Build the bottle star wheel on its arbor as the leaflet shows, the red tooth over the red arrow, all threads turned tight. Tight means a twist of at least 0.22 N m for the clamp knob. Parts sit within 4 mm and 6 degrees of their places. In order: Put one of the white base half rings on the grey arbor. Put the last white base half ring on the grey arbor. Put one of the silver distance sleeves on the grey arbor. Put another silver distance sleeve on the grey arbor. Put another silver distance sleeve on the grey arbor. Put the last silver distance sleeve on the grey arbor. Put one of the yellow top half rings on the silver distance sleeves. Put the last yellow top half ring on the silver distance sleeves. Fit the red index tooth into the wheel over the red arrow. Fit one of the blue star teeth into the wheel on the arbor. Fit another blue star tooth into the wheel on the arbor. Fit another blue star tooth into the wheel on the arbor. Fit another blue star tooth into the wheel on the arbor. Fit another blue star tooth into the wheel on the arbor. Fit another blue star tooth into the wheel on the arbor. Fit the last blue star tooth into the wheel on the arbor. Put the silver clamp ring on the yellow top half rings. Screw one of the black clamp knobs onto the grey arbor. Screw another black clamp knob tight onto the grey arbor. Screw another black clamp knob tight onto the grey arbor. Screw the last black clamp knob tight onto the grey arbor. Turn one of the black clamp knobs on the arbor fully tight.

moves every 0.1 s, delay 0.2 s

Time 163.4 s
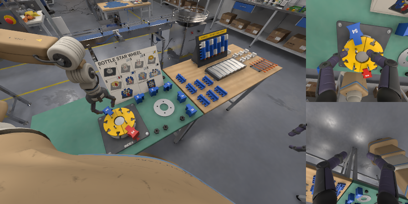C556 R654620281500600500444500417049t500467646i500533646e635532234 L435620319500600500577500563047t500532646i500468646e387530307 E517554

B494504558
B494505563
B494505568
B493505572
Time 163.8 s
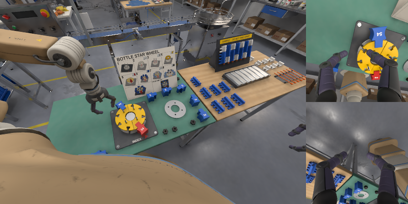C556 R654620281500600500444500417049t500467646i500533646e635532233 L435620319500600500577500563047t500532646i500468646e387530307 E517554

B493505576
B492505580
B492505581
B492505582
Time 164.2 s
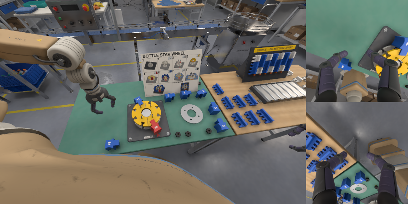C556 R654620281500600500444500417049t500467646i500533646e635532233 L435620318500600500577500563047t500532646i500468646e388530307 E517554

B492506584
B492506585
B492505583
L499499499 B492505581
